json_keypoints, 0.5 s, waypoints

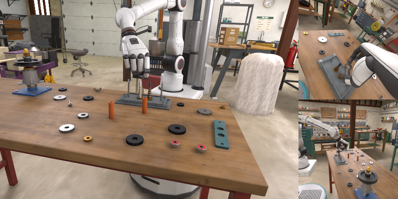R 521 28 115, -8 10 -99, 70 71 2, 13, tips 25 42 154, 25 88 156, 9 64 89, -15 61 79, -31 59 72. Base. Camera 1264 429 334, -84 -41 -35, -46 89 5
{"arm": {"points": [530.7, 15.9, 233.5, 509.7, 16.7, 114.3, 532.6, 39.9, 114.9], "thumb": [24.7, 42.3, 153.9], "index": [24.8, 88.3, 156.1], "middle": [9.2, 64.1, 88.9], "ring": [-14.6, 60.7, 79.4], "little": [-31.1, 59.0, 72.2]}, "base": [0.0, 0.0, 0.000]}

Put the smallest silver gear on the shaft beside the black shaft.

{"arm": {"points": [524.4, 1.2, 224.5, 505.9, 5.2, 105.5, 520.0, 19.3, 105.5], "thumb": [25.4, 51.7, 150.5], "index": [26.9, 79.0, 152.0], "middle": [9.2, 63.4, 89.1], "ring": [-14.5, 60.4, 79.6], "little": [-30.4, 58.7, 72.7]}, "base": [0.0, -0.1, 0.000]}
